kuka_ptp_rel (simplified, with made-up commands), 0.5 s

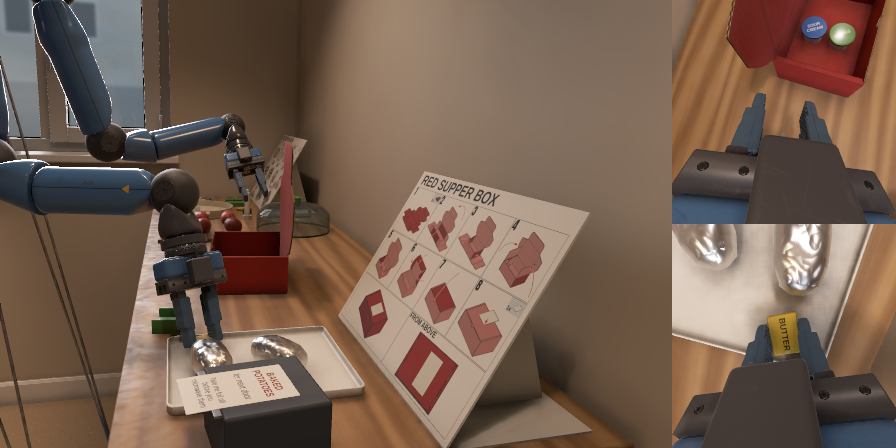R joints 16 -2 94 -15 -75 44, 456 -380 24, 21 -32 -93, -85 -53 -1, 31. L joints 22 11 93 46 -98 -95, 536 225 157, 28 -65 -70, -96 -20 -20, 40. Torso joints 818. Base. Camera 527 -1199 359, 15 97 -19, 99 -14 4

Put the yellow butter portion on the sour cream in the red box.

R: PTP_REL {A1 -0.78, A2 -0.65, A3 7.24, A4 0.10, A5 -6.54, A6 -0.96}
R: GRIP(28.5)
L: PTP_REL {A1 0.08, A2 -0.03, A3 0.04, A4 0.04, A5 -0.05, A6 -0.05}
